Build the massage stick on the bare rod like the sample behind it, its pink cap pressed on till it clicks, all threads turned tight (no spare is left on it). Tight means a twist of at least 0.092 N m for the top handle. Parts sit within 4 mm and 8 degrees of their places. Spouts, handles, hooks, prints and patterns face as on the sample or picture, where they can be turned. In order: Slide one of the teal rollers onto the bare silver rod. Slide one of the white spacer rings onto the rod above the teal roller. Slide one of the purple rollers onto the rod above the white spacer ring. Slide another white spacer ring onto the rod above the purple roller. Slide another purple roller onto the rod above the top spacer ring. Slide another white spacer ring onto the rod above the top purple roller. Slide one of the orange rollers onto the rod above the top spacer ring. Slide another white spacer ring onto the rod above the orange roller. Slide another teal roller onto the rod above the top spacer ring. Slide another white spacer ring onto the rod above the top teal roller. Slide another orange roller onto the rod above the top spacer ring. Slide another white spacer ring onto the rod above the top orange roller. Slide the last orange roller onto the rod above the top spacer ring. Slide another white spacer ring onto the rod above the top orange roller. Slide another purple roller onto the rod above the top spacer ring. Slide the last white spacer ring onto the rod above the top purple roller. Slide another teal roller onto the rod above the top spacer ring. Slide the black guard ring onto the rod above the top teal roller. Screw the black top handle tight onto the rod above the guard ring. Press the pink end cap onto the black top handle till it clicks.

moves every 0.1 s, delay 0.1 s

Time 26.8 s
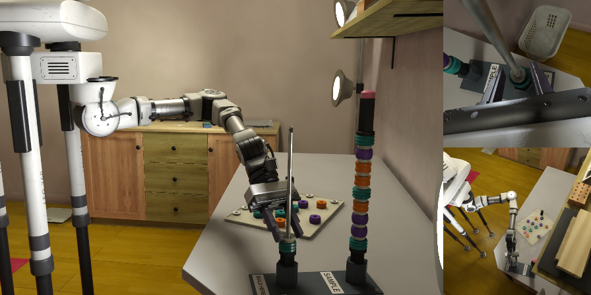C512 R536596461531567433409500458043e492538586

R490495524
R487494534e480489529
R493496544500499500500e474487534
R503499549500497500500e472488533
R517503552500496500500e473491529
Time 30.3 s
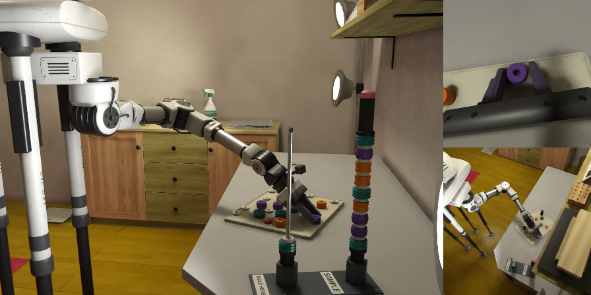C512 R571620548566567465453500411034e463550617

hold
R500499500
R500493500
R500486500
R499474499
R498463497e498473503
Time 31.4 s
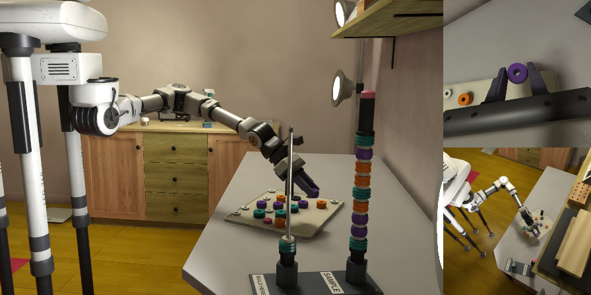C512 R567595541565567464451500413034e461533619

R476456460500505500500
R476455460500505500500
R476456460499505500500
R476456459499508500500
R476456459500512500500
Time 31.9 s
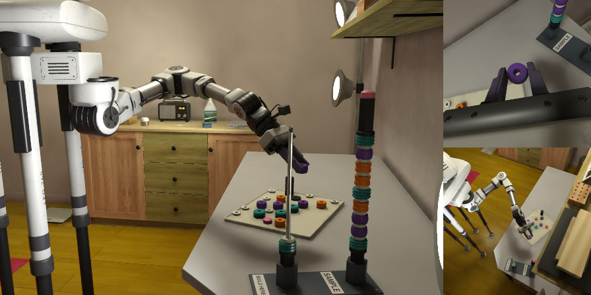C512 R553571519561567458444500417034e462519615

R475456459500515500500
R474455459500517500500
R474455459500518500500
R474456459499518500500
R475458460499518501500
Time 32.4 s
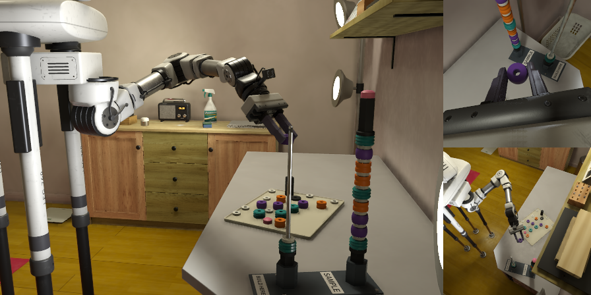C512 R537545495546567442421500438034e467509608

R478462461500517500500
R486472464500513500500
R495484468500507500500
R502493475499503500500
R504499483e513504487
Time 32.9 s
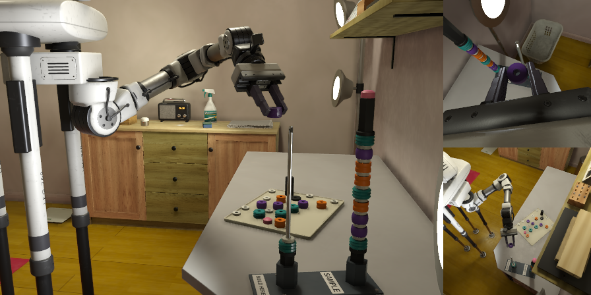C512 R529530477531567433410500457034e476507599

R504501491e511509492
R503501495e509509494
R502500497
R501500499
hold
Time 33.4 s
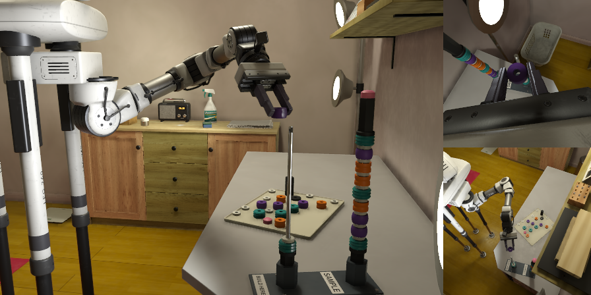C512 R531530471531567432409500458034e481510594

hold
R503501494
R506501487
R509502480
R511503477
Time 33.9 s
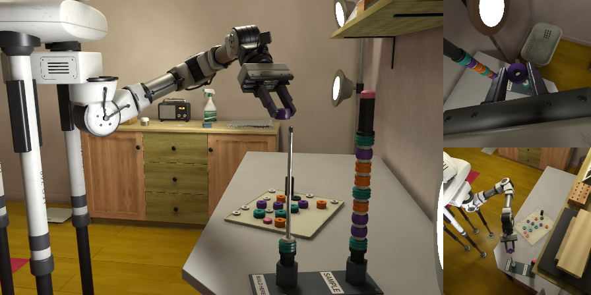C512 R533530468531567432409500458034e482510592

R509505482
R505507490
R502508497
R500509500500500500500
R500515500
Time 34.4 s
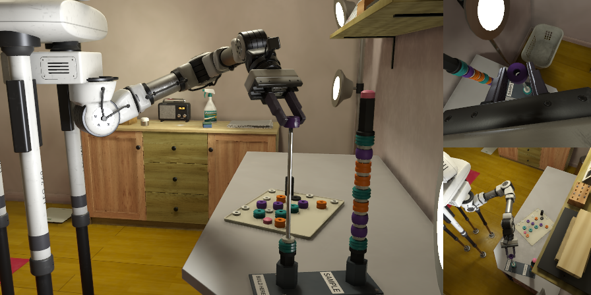C512 R536533461531567432409500458034e487510585

R500522500
R500534500
R500544501
R500549500
R500550500
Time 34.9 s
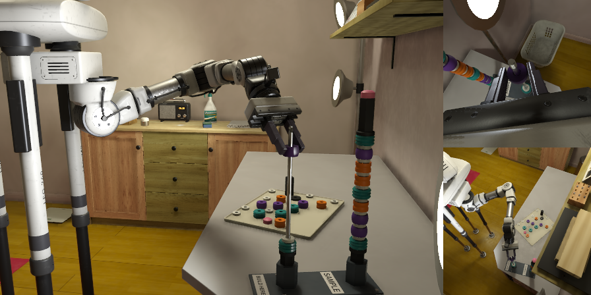C512 R536553461531567432409500458034e488517587

R500550500
R499549500
R500549500
R500549500
R500544500
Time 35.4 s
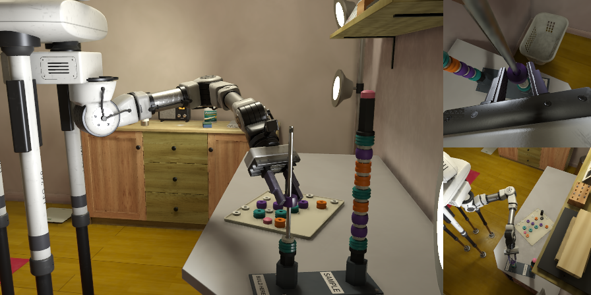C512 R536578461531567432409500458034e490527587

R500535500
R500524501
R500516501
R500509501
R500505500501500500517
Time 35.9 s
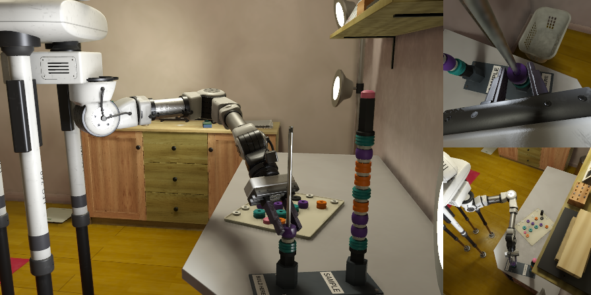C512 R536593461531567432409500458034e492537587

R500502500
R500500500500500500500
hold
hold
hold
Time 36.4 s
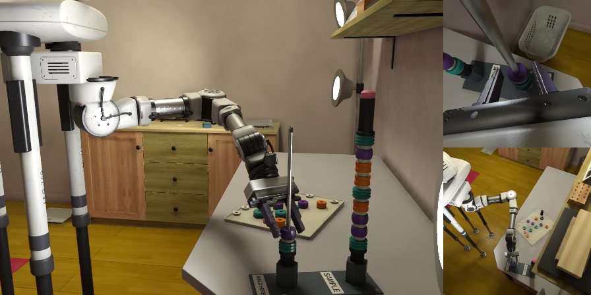C512 R536593461531567432409500458051e492538587

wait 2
R498499506
R494498513
R489495524
R485493533500500500484e479489530
R483493541500499500500e472487537
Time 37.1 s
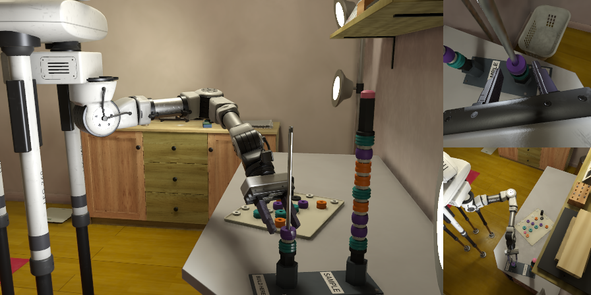C512 R534592467531567433409500458051e488537592

R484493546500498500500
R486491552500497500500
R487491558500496501500
R487492562500496500500e446484538
R487495562500495500500e442486535
